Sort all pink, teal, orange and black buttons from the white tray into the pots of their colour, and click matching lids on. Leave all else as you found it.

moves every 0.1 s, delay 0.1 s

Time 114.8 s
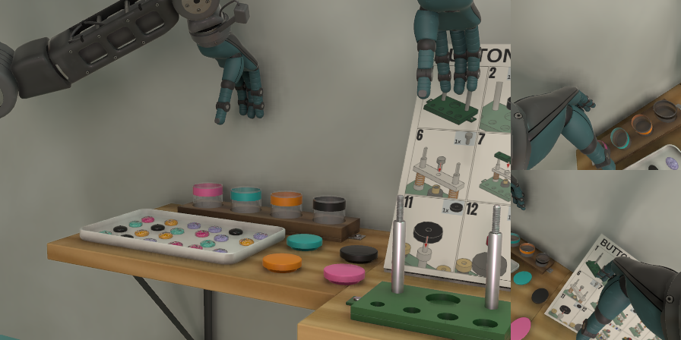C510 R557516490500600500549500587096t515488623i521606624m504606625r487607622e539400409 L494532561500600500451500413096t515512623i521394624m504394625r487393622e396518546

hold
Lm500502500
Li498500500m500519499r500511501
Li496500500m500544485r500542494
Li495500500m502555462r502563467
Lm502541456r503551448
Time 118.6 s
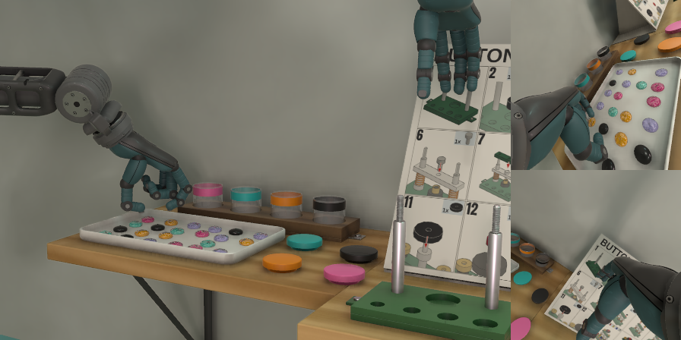C510 R557516490500600500549500587096t515488623i521606624m504606625r487607622e539400409 L460571549500600500409500458021t517478606i517428608m506456574r490460566e347514547

hold
L501509500
L503517500
L502518499
L501512499
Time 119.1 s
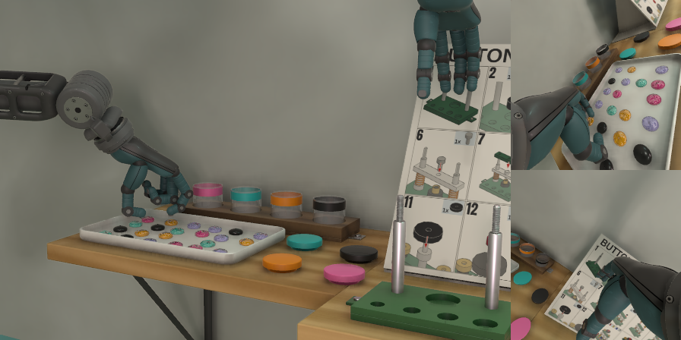C510 R557516490500600500549500587096t515488623i521606624m504606625r487607622e539400409 L461574549500600500409500458021t517478606i517428608m506456574r490460566e348514546

L500508500
L500507500
hold
hold
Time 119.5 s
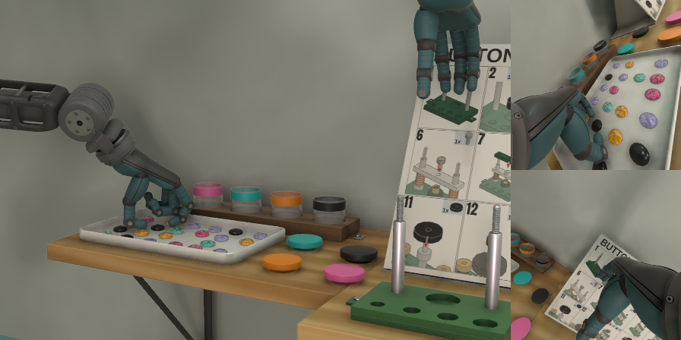C510 R557516490500600500549500587096t515488623i521606624m504606625r487607622e539400409 L461578549500600500409500458021t517478606i517428608m506456574r490460566e349515545

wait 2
L500503499
L500504499i499500500
L499504499
Lt500499500
Li499499501
hold
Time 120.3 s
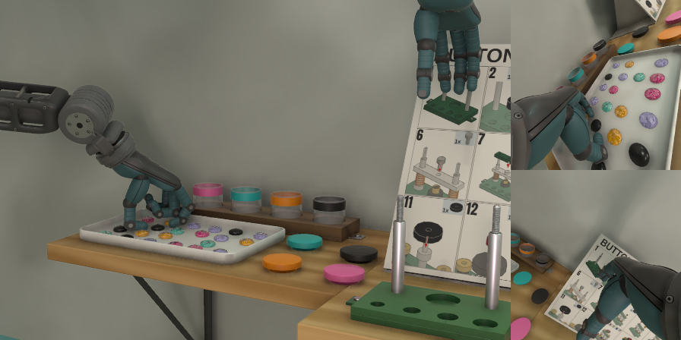C510 R557516490500600500549500587096t515488623i521606624m504606625r487607622e539400409 L461579549501600500409501458021t517478606i517429607m506456574r490460566e349515544

L499503500i499499502
L500500501t499500501
L500498501t500495501i500504502
L500500501i500504500
L500502501t501496500i501505500
Lt501498499i501506499
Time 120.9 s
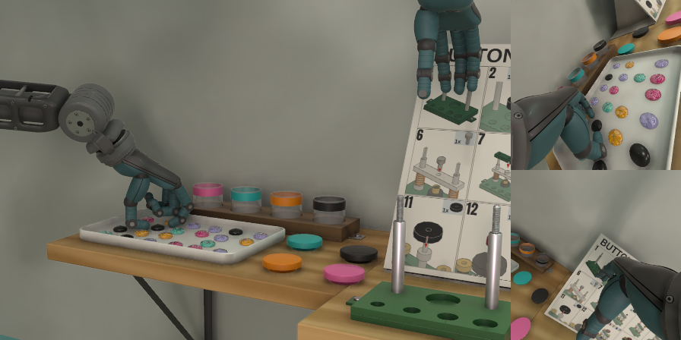C510 R557516490500600500549500587096t515488623i521606624m504606625r487607622e539400409 L461578549500600500409501458016t517474607i517431608m506456574r490460566e349515545

hold
Lt500498500i500505500
L500501500t500498500i500504500
Lt500497500i501504500
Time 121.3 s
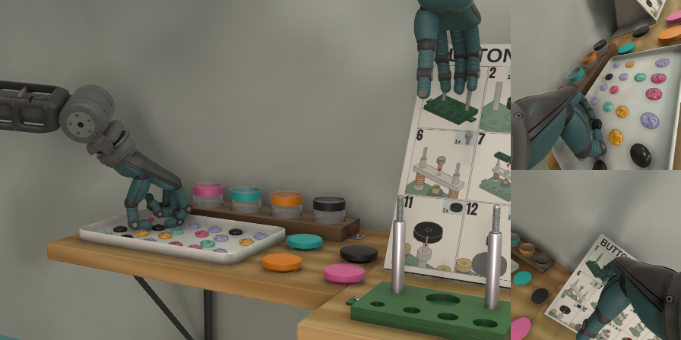C510 R557516490500600500549500587096t515488623i521606624m504606625r487607622e539400409 L462578550500600500409501458010t518472606i518437607m506456574r490460566e349515545

Lt500500499i500501500
Lt500498499i500503499m500500498r500500498
Lm500500497r500500497
L499497500t500496499i500504499m500500497
L499492500i501504499m500500497r500500497
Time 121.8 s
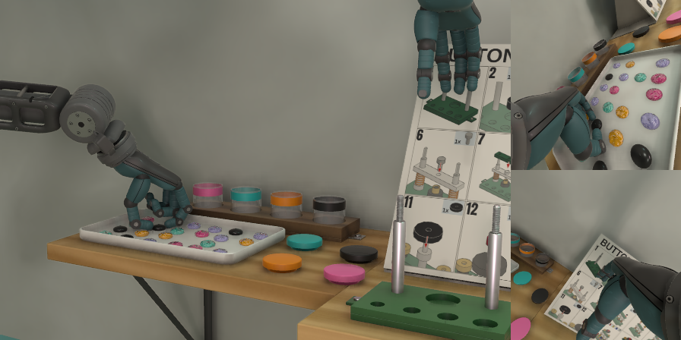C510 R557516490500600500549500587096t515488623i521606624m504606625r487607622e539400409 L462578550500600500409501458009t518471606i518437607m506456573r490460564e349515545

L500485500i501504499m500500497r500500497
L501479500t501497499i501505499m500500497
L501478501t500497499m500500497r500500497e499494508
L501480500i500505498m500500497
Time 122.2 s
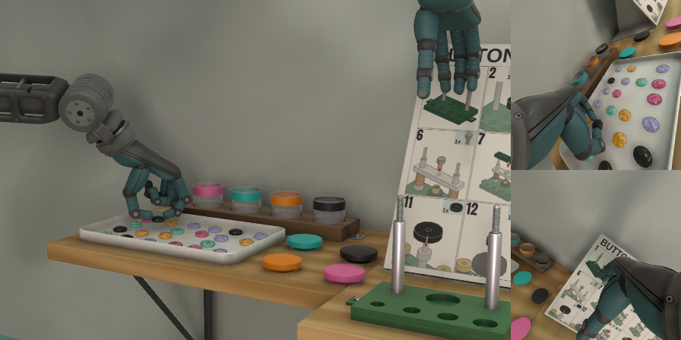C510 R557516490500600500549500587096t515488623i521606624m504606625r487607622e539400409 L461573550500600500409500458007t518470606i518438608m506456569r490460561e348515546

L500487500m500500497r500499498
hold
hold
Lm500499499r500499499
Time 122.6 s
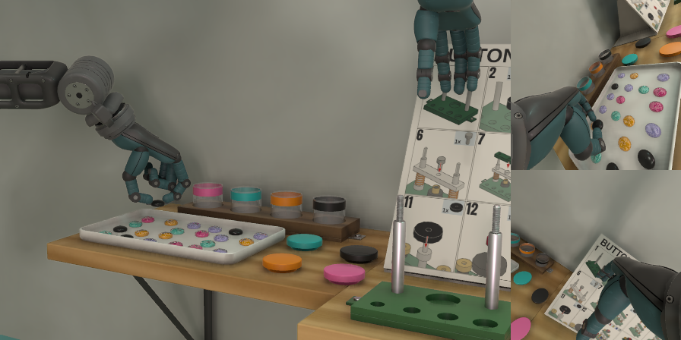C510 R557516490500600500549500587096t515488623i521606624m504606625r487607622e539400409 L461568549500600500409500458007t518470607i518439609m506456565r490459558e348513548

L502500500
L506495499
L514490498
L527488496500501500500
L539490495501502500500
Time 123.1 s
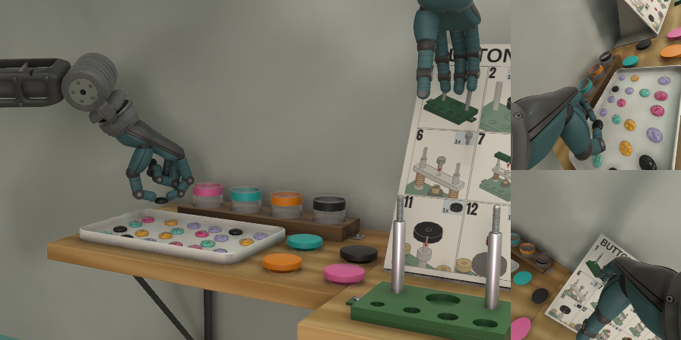C510 R557516490500600500549500587096t515488623i521606624m504606625r487607622e539400409 L464566549500600500409500458008t518470607i518439609m506455564r490458557e350514548

L548492493501503499500
L551494493501502499500
L552495493502502499500e551507500
L552496494502502499500
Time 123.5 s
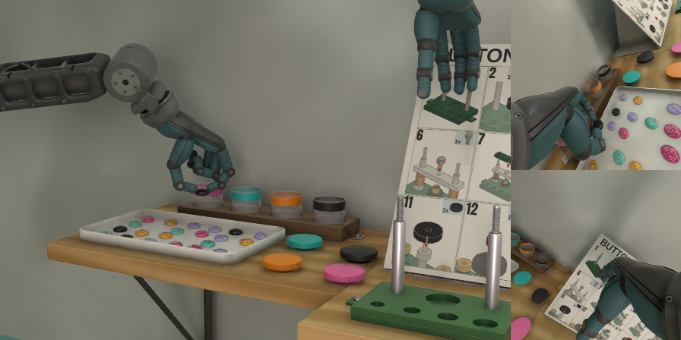C510 R557516490500600500549500587096t515488623i521606624m504606625r487607622e539400409 L482562547501600501408501461008t518470607i518439609m506455564r490458557e368519548

L552498495502503499500
L551499495501503499500
L551500496501503499500
L551500498502502499500
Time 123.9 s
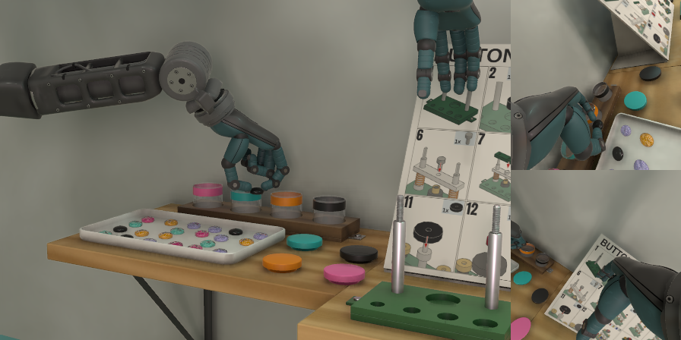C510 R557516490500600500549500587096t515488623i521606624m504606625r487607622e539400409 L504561545502600504407503464008t518470607i518439609m506455564r490458557e389519547

L550501500502502499500
L546502502501502499500e543482499
L534504505e533479507
L522504508i501504498e522481511
